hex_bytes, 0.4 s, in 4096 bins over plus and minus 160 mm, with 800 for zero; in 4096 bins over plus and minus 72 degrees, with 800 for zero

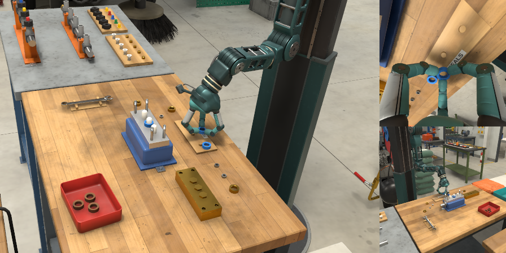R 104 775 1141, 0 100 0, 89 0 46, 21, tips 0 -17 135, 17 10 136, -17 10 136. Base. Camera 807, 5 55 83, 100 -9 0

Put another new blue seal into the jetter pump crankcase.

7D665F6377FA8018B0F4E800800800800800800800800800800800800
